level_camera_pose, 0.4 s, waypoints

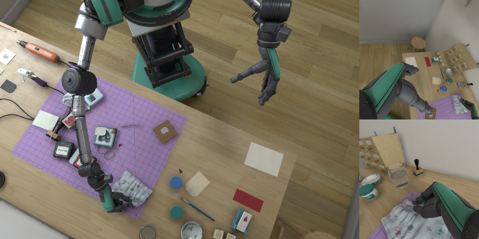R -212 1028 -69, 66 74 -11, -16 0 -99, 0, tips 16 38 125, 22 50 126, 6 44 69, -9 40 61, -21 39 55. L 204 657 272, -59 64 -49, -80 -43 41, 96, tips 15 12 123, 21 -106 124, 4 -106 125, -13 -107 122, -28 -104 102. Camera 1046, 0 96 27, 100 0 0
R447757233566574489484500401000t500500500i500500500m500500500r500500500l500500500 L551664318441564451420457541096t500500500i500500500m500500500r500500500l500500500

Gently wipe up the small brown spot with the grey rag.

R447755233566574489483500402000t501516494i498486494m500500495r500501496l500501498
